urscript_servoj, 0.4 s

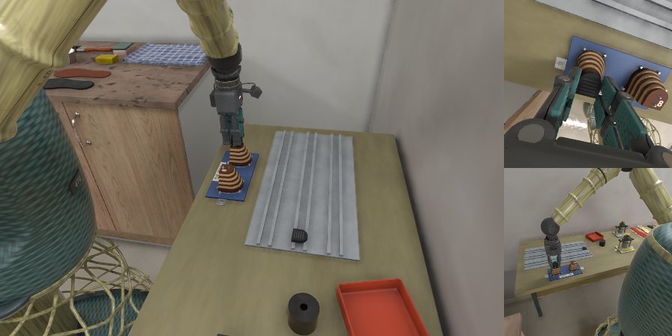R joints 135 -6 55 107 -47 -50 99, 541 234 91, 2 -1 -100, -28 -96 0, 31. Torso joints 528. Base. Camera 535 -573 591, 5 79 -61, 99 -10 -4
servoj([2.3489, -0.1035, 0.9647, 1.8684, -0.8283, -0.8664, 1.7251])
rq_move(185)
set_torso([0.528])
set_base([0.000, 0.000, 0.0000])

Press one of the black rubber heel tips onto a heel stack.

servoj([2.3423, -0.1121, 0.9539, 1.8693, -0.8327, -0.8518, 1.7276])
rq_move(207)
set_base([0.000, 0.000, -0.0004])
